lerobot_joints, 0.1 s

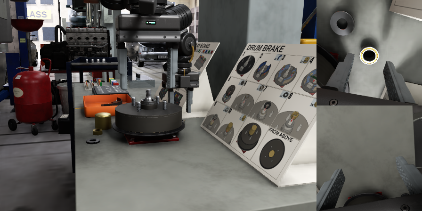R joints 114 42 -118 127 -71 7 83, 430 -284 196, 0 0 -100, -100 1 0, 80. L joints 90 -3 -126 54 -59 21 61, 628 81 53, 0 0 -100, 100 -2 0, 47. Torso joints 782. Camera 290 -846 274, 27 94 -21, 96 -27 0
{"right_j1.pos": 113.6, "right_j2.pos": 42.1, "right_j3.pos": -117.6, "right_j4.pos": 127.1, "right_j5.pos": -70.7, "right_j6.pos": 7.3, "right_j7.pos": 82.5, "right_grip.pos": 73, "left_j1.pos": 90.5, "left_j2.pos": -3.2, "left_j3.pos": -126.2, "left_j4.pos": 53.6, "left_j5.pos": -59.4, "left_j6.pos": 20.8, "left_j7.pos": 61.5, "left_grip.pos": 43, "t1.pos": 781.8}

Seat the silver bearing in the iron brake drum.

{"right_j1.pos": 113.6, "right_j2.pos": 42.1, "right_j3.pos": -117.5, "right_j4.pos": 127.1, "right_j5.pos": -70.8, "right_j6.pos": 7.3, "right_j7.pos": 82.5, "right_grip.pos": 73, "left_j1.pos": 90.2, "left_j2.pos": -3.2, "left_j3.pos": -126.3, "left_j4.pos": 53.3, "left_j5.pos": -59.2, "left_j6.pos": 20.8, "left_j7.pos": 61.4, "left_grip.pos": 43, "t1.pos": 781.7}
